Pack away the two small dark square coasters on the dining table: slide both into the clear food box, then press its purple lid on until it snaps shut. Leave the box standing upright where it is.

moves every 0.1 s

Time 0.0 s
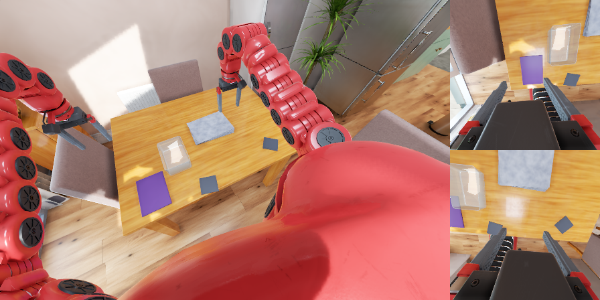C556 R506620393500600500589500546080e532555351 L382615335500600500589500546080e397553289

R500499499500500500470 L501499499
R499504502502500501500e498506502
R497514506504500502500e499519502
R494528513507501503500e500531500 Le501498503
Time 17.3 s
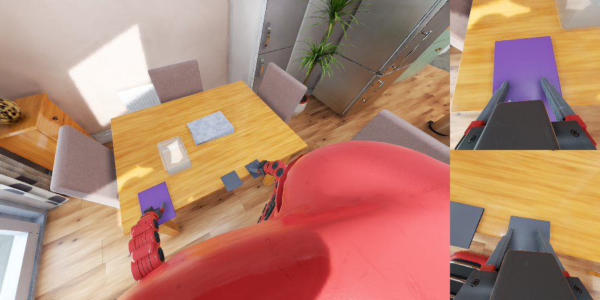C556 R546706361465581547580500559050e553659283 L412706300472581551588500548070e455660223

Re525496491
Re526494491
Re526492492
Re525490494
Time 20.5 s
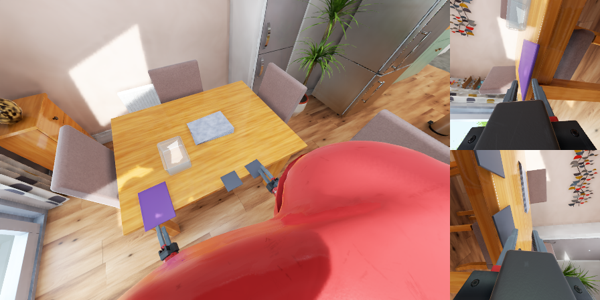C556 R553696355454513588513403521030e596650265 L423705277444516581531595503030e460664183

R514518479517493491500 L500507500500508522500
R509527484514494493500 L500506501500508520500
R503532490510496495500 L500505501500506516500
R499530493505498497500 L500504500499504511500
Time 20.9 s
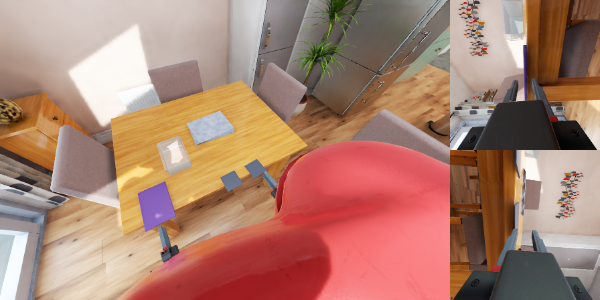C556 R559703348447500585501400501030e593660265 L424708278452502588505600501030e453669186

R496520495
L499500500500500503500
hold
hold
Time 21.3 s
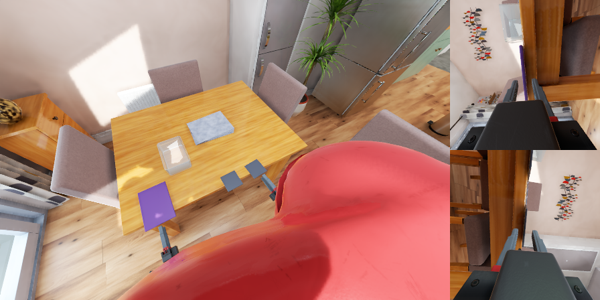C556 R558708347446499584500400500030e587666266 L424708278453500588500600500030e453670187

R500500500500500500500 L500499500
hold
hold
R497500503
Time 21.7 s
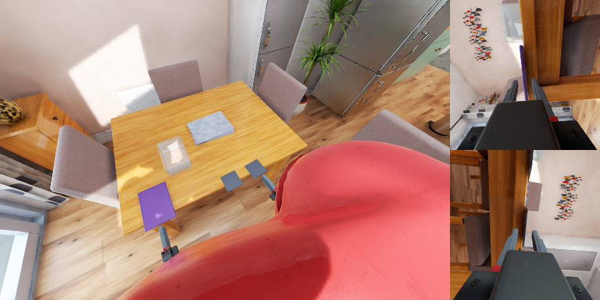C556 R558708347446499584500400500030e587666266 L424708278453499588500600500030e453670187

R494500508
R489499515
R486499520
R487499519500499499500
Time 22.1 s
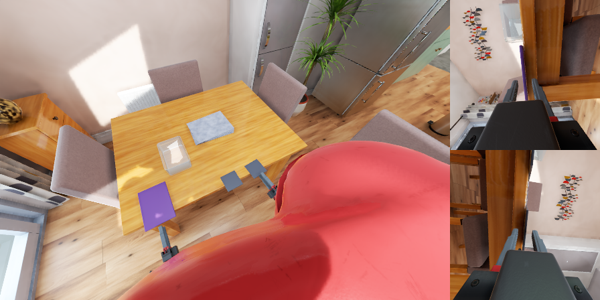C556 R556709351446499584500400499030e584667270 L424708278452499588500600500030e453670187

R490499515
R494499509
hold
hold
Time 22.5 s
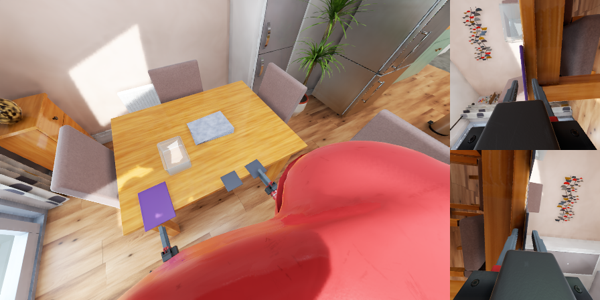C556 R552708356445500584500400499030e582667273 L424708278452499588500600500030e453670187

R501500499499501500470
hold
R500499499500500500500
hold
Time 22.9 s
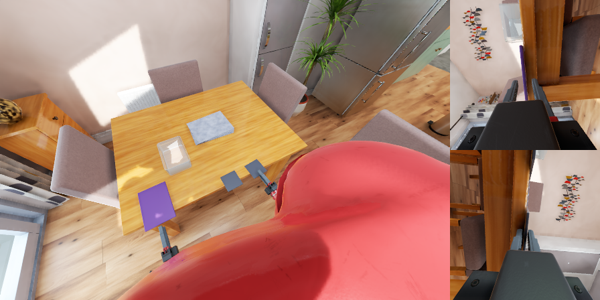C556 R552709356446500584500400500005e583667272 L424708278453499588500600500030e453670187

R500499500
hold
R500498500
R499492500
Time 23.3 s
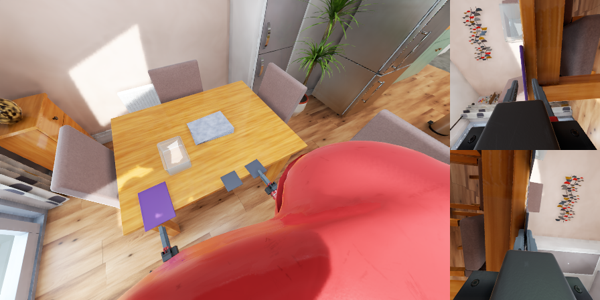C556 R552709356445500584500400500004e582667273 L424708278452499588500600500030e453670187

R497485501
R488476501499500500500
R475471500498500499500
R458470497496500498500
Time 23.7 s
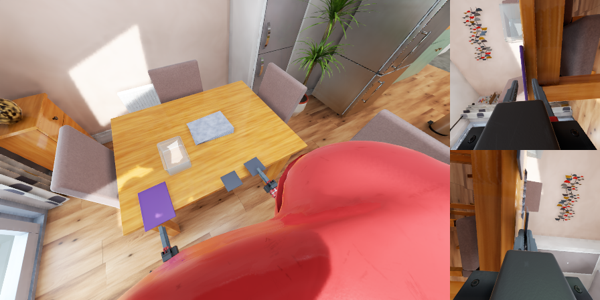C556 R549702357447501585499400501004e588661270 L424708278453499588500600501030e453670187

R446473494495500497500
R438476493494500497500
R435478493494499497500
R434478494493499497500
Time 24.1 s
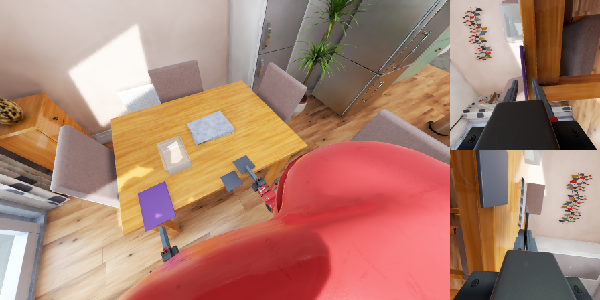C556 R533695355449507586496400506004e583657263 L424708278453499588500600501030e453670187

R435478494493499496500
R435479495493499496500
R435479495494498496500
R436478497494498497500
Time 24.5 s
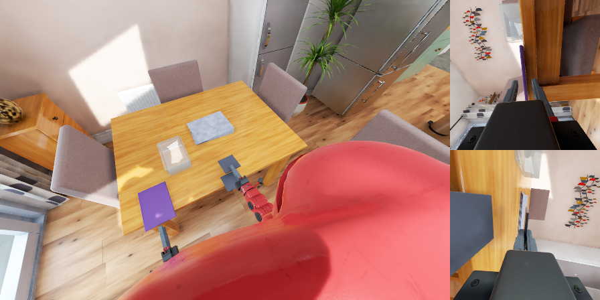C556 R507688353452517586492401515004e565661254 L424708278452499588500600500030e453670187

R439478498494498497500
R441478498494499497500e429504491
R442480498495499497500e432497496
R442482498494500497500e433489499
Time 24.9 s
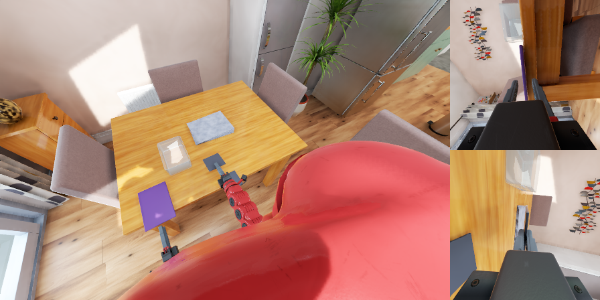C556 R487681352453524585488403521004e539664249 L424708278452499588500600500030e453670187

R440481498494500497500e430481499
R438480497494501497500e425471498
R436481496494501497500e422462497
R434483495493501497500
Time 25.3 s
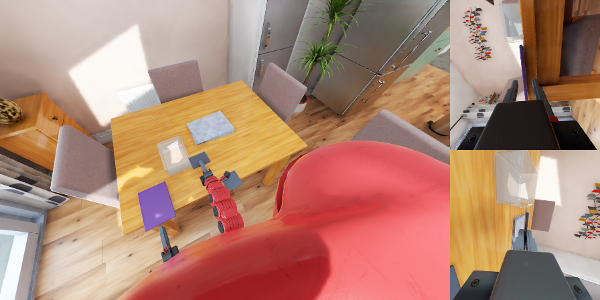C556 R466675352456532584484405528004e513655247 L424708278452499588500600500030e453670187

R433482494493500497500e429450501
R440482494494500498500e443455504
R451484495495499499500e461465505
R466487497497499500500e476478505
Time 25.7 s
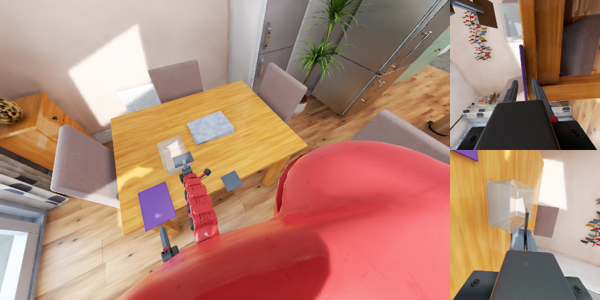C556 R446670350459540582481408535004e492638248 L424708278452499588500600501030e453670187

Re490491503
R493496498
hold
hold
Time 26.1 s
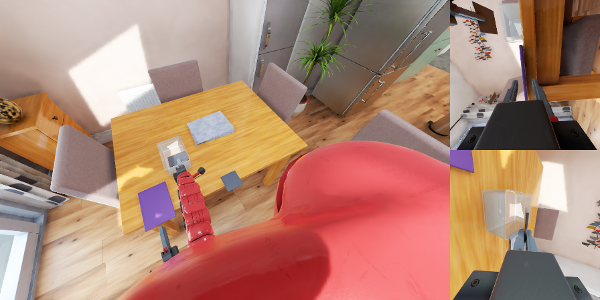C556 R442669350458541581481409536004e489636248 L424708278452500588500600500030e453670187

hold
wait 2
R502498500
hold
hold
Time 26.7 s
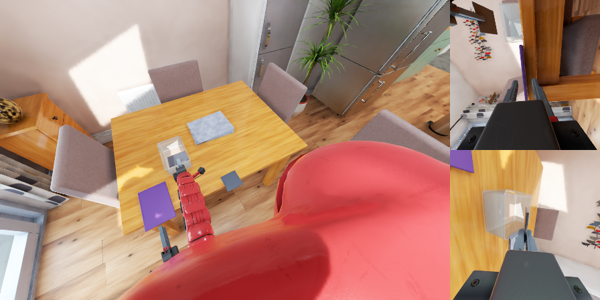C556 R442669350458541581481409536004e490636248 L424708278453499588500600500030e453670187

hold
R500500501
R496503507497500498500e495503511
R490508515494500497500e490507523
R482515526489500495500e485513542
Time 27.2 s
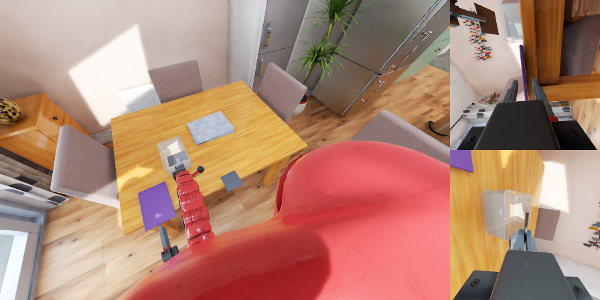C556 R440670352459543580480410538004e488637251 L424708278452499588500600500030e453670187

R476521535485500493500e480511559
R474525541483500492500
R474526542482499491500
R477526539483499492500
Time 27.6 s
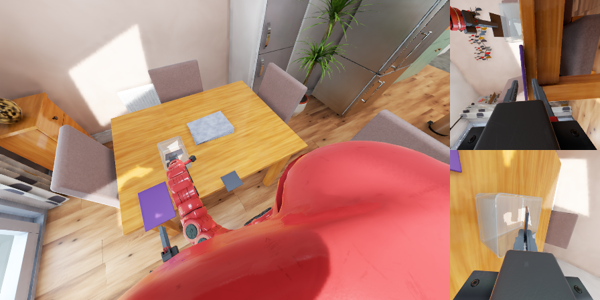C556 R431678365464559572473420553004e481640272 L424708278452500588500600500030e453670187

R480525535485499493500
R485524529488499495500
R488524523491499497500
R492524518493499498500
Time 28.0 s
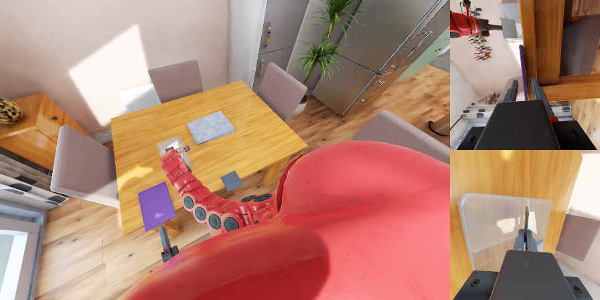C556 R424687376469572563466430563004e477638294 L424708277452500588500600500030e454670186

R495524513494499499532
R498520508493499498500
R501519499490499496500
R503516494487500495500
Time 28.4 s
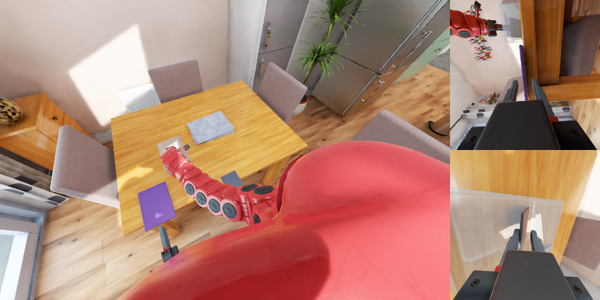C556 R422695379472577557464437568031e477636306 L424708277452500588500600500030e453670186

R506516490486500494500
R507516488486500494500
R508515487487500494500
R509509485489500495500
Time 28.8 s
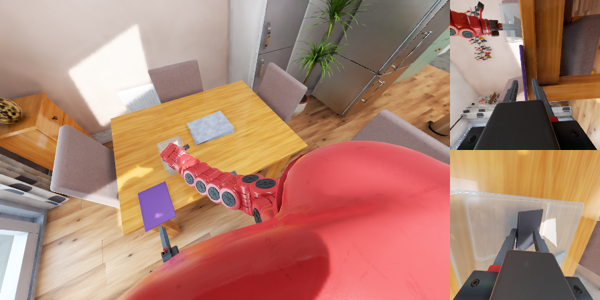C556 R424701375478587544460451577036e477630314 L424708277452499588500600500030e453670186

R508497486
R506478485498499500500
R506460487503499502500
R507447489507500503500
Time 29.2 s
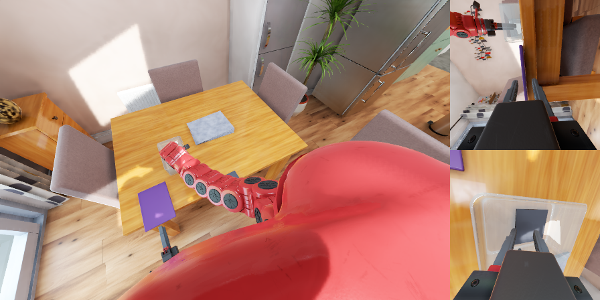C556 R426696371478589540459454579036e477629309 L424708277453499588500600500030e453670186

R511446489509501504500
R510461492
R508480496e496502481 Le501500500
R504493500502501499500e497508496 Le501500500
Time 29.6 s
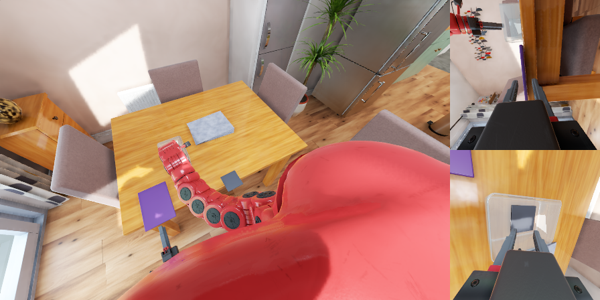C556 R429682368474585546461447575036e475628296 L424708278453499588500600501030e453670187

Re498512501
Re500512502
hold
Re502510505
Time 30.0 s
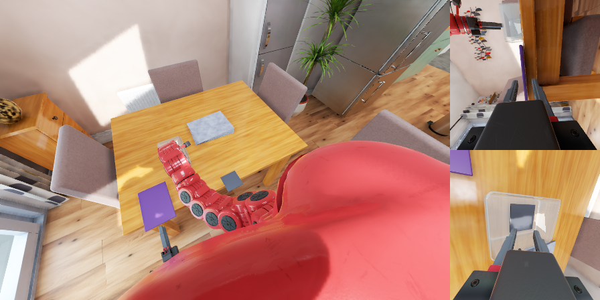C556 R429682368475584548461446575036e475632296 L424708278453499588500600500030e454670186

R501498499e504511506
Re505511508
R504495497502500501494
R514488491505500503500e514514485
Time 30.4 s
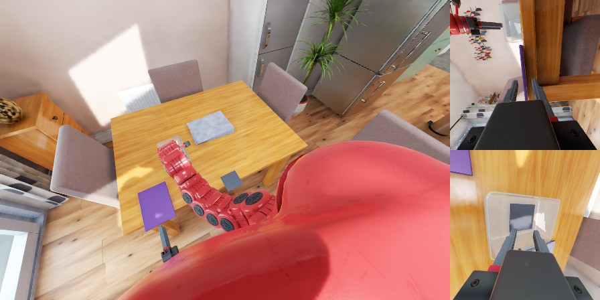C556 R429681368475584548461446575036e477635298 L424708277452500588500600500030e454670186

R526484484509500505500e524521469
R539487480513500506500e536529457
R547498475514500506500e546534448
R554506474515500507500e555536444
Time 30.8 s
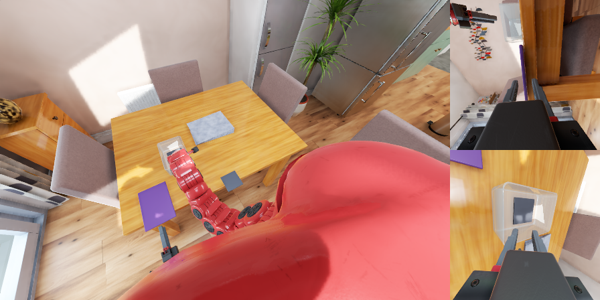C556 R440678362469576557465435567030e487644285 L424708278453499588500600501030e454670187

R557511473515500507500e562535441
R560513472515500507500e566531440
R561514471515500507500e568525440
R561513471515500507500
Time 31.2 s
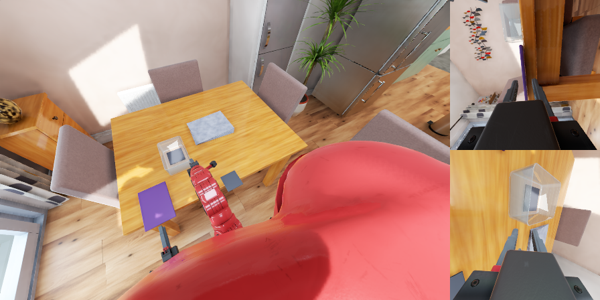C556 R459682352462563568470422555030e509655265 L424708278453499588500600501030e453670187

R561512471516501508500
R560513471516501507500
R560513471516501508500
R560512470516500508500
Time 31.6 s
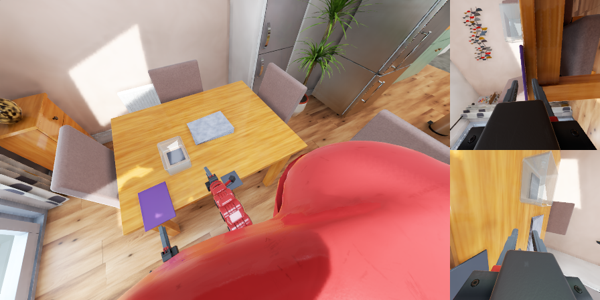C556 R479686343457546578478411540030e534659247 L424708278453499588500600501030e453670187

R560513469515500508500
R560514468515500508500
R559514469515500508500
R558518470515500508500
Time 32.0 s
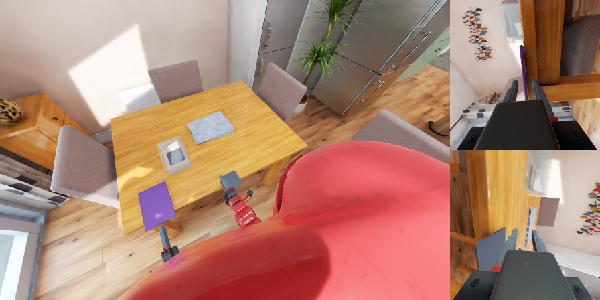C556 R499691333453529584486404525030e555659234 L424708278453499588500600501030e453670187

R553520476515500508500
R545528484514501508500
R536534492514501507500
R525535498512501507500
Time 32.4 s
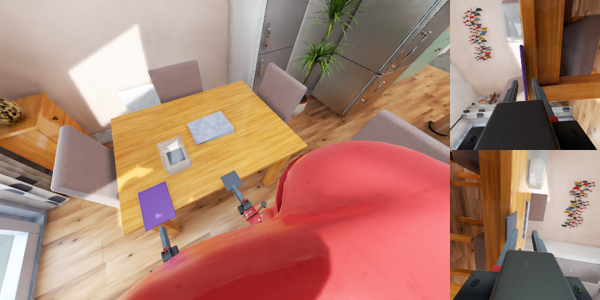C556 R514699327451510587495401509030e561663230 L424708278453499588500600500030e453670187

R517532501509501505500
R509522502506501503500
hold
hold
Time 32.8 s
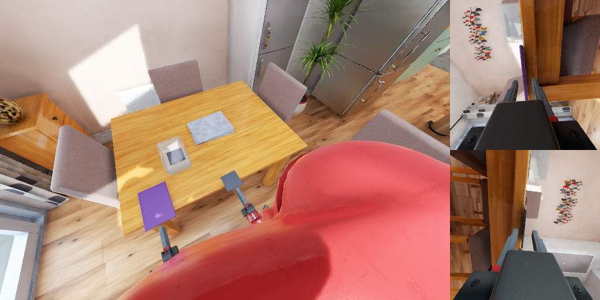C556 R519708327451500587500400499030e558671235 L424708278452500588500600500030e453670187

hold
hold
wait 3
R500501500
hold
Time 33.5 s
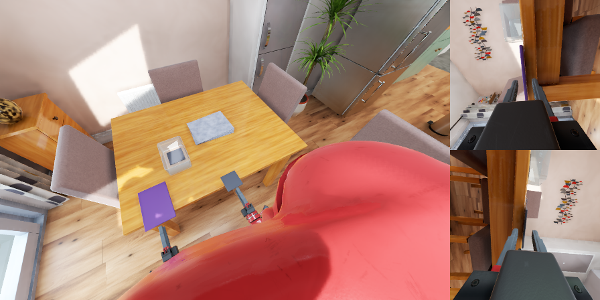C556 R519708327452500587499400500030e558671235 L424708278453499588500600500030e453670187

hold
hold
R498499504
R496499508
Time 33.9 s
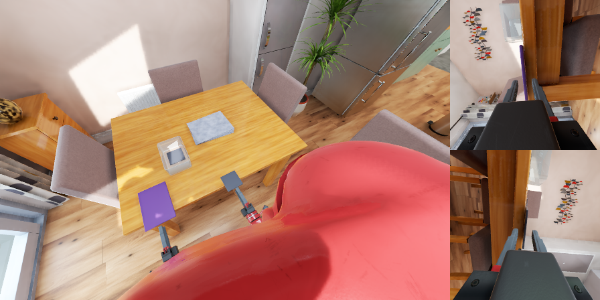C556 R518709328452500587499400500030e558671236 L424708278452499588500600501030e453670187

R492499515
R489499520
R489499520500499501500
R491499516
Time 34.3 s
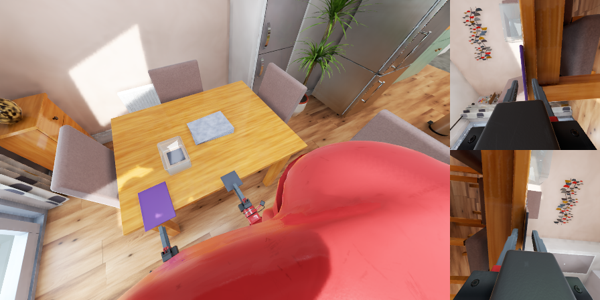C556 R515708334451499587500400499030e556672240 L424708278452499588500600500030e453670187

hold
R498499503
hold
R500499500499500500470
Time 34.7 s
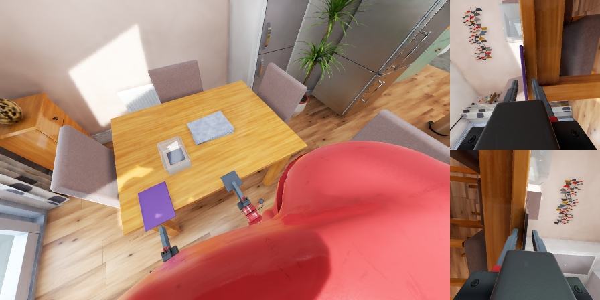C556 R514708335451500587500400500030e555673242 L424708278452499588500600501030e453670187

hold
hold
hold
hold
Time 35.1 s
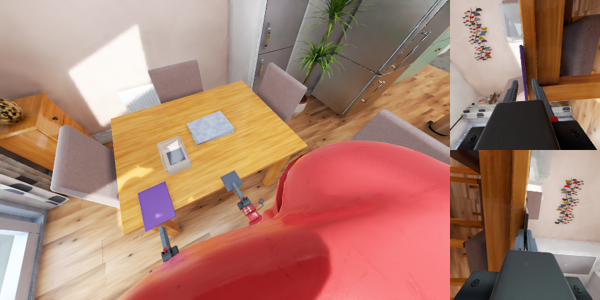C556 R514708335451500587500400500004e555673242 L424708278453499588500600500030e453670187

hold
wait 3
Re494501498
R500495500
R499488501
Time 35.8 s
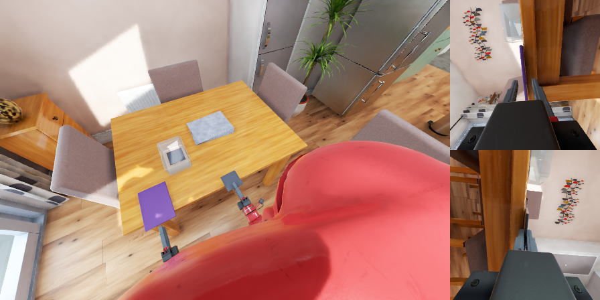C556 R514708335451500587500400501004e554673241 L424708278452499588500600500030e453670187

R495476502500500499500
R489464504500500499500
R481454505498501499500
R473448506497501499500
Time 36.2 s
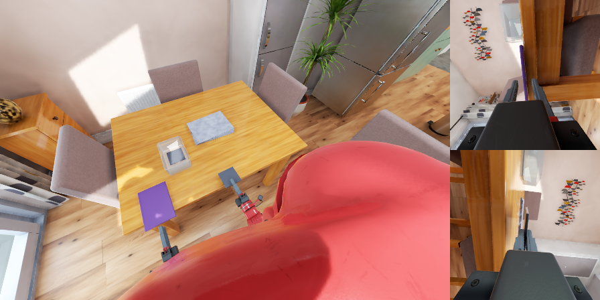C556 R509696337451504587498400503004e555668237 L424708278453499588500600501030e453670187

R466447505496500498500
R463449506496500498500
R460454506495500497500
R457458508494500497500
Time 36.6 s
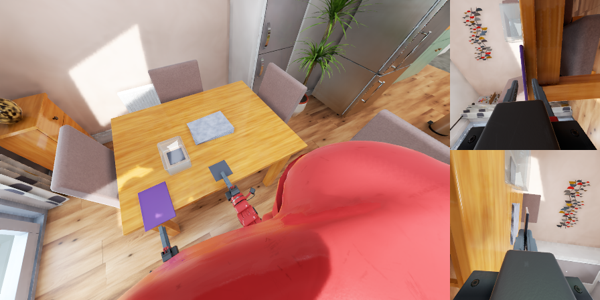C556 R496680339452510587495401509004e551662236 L424708278453499588500600501030e453670187

R454465509493500497500
R451472510493501496500
R447479511492501496500
R443487511491501495500
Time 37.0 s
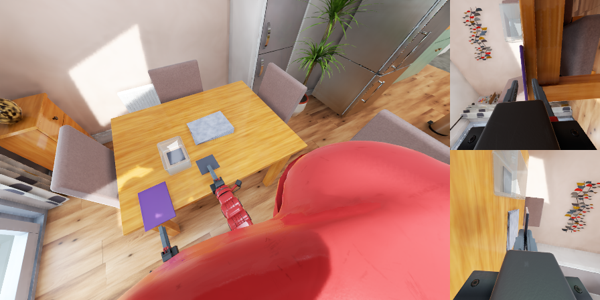C556 R479670343454520587491402517004e538659240 L424708278452499588500600501030e453670187

R439492511490500495500
R437495511490500495500
R436496511490500496500e428480517
R437497511490500496500
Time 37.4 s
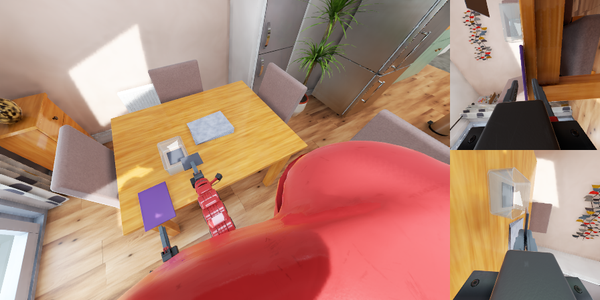C556 R457669347457532584485405529004e514654245 L424708278452500588500600500030e453670187

R443496510491499496500
R454497508493499496500
R471496506
R486497503498500499500
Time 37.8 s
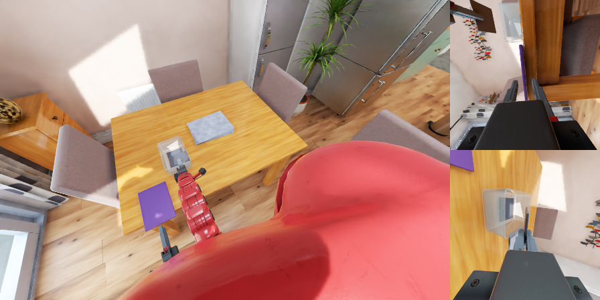C556 R442668349458540581481408535004e496647250 L424708278452500588500600500030e454670187

hold
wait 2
R502499500
hold
hold
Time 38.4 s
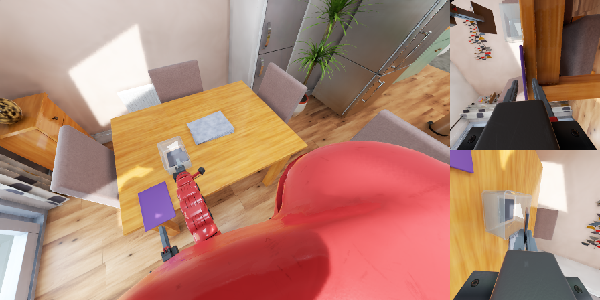C556 R442668349458541581481409536004e495646251 L424708278453499588500600500030e453670187

R502498500
hold
hold
hold
R500499500
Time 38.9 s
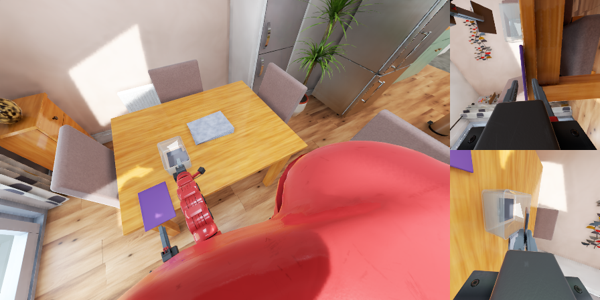C556 R442668350458541581481409536004e495646251 L424708278452499588500600500030e453670187

R496503507497500499500 L499499504
R490508515494500497500 L496498508
R482515527489499495500 L492498516
R475519536485499493500 L490498520
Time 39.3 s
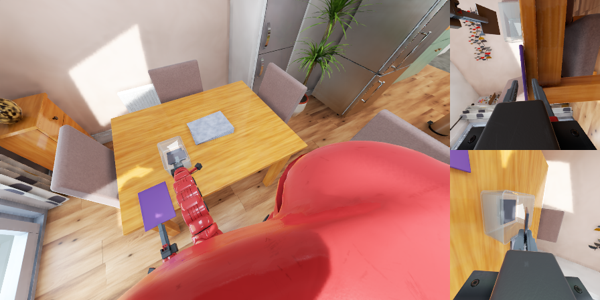C556 R437672356460548578478412543004e491646258 L422708281453499588500600501030e452670189

R472523541482499492500e467488568 L490498520
R472522543482499491500e469483573 L493498516500500500470
R475522539484499492500e475482571 L496498509
R478522535486499493500 L499499503
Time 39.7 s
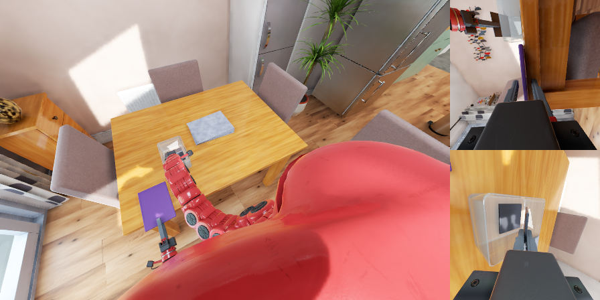C556 R427681369466566567469425559004e481642280 L420708286453499588500600501020e451671193

R484524528489499495500
R489524523491499497500
R491523518494499499500
R494523514494499499532
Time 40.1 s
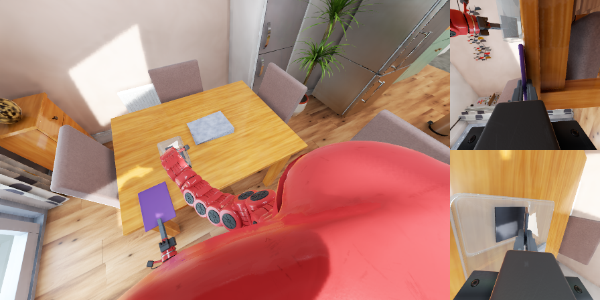C556 R423689378469573561466432565004e477639298 L420708286453499588500600501007e451671193

R499520507493499497500
R502519499490499496500 L501498499
R504516493488500494500 L500492500
R505517490486500494500 L500484501
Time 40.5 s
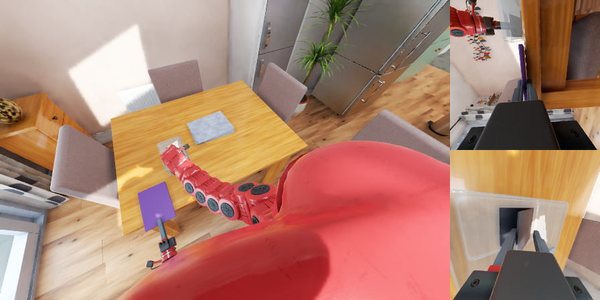C556 R423697378474581552462442572036e477636306 L420707286452500588500600500007e451671192

R506516489486500494500 L498473504500500500500
R507514488487500494500 L497464506e501486488
R508508486490500495500 L495456510
R508498485493499497500 L494454511
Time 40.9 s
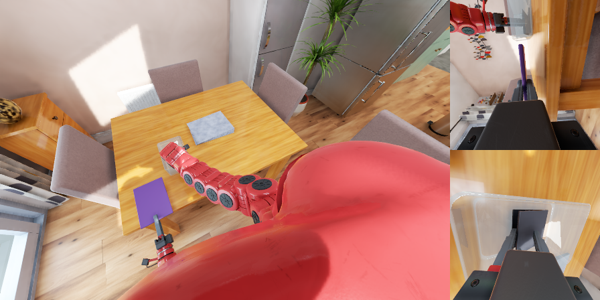C556 R425702373480589540459455579036e476631313 L418695289452501588500600499007e452667188

R507478486499499500500 L493453513
R507460489504500502500 L493453515
R509449490507500503500 L494459513
R513443493508501504540 L496468510
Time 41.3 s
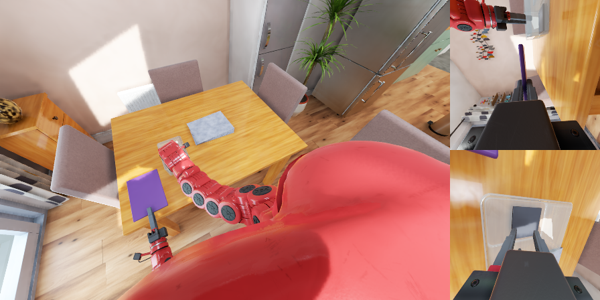C556 R427688370476587543459451577036e476632304 L415680294452500588500600500007e453662188

R522449495508501503540 L497480506
R532456499507501503540 L499489503
R545469502506501502529 L500495501
R554477506505501501500
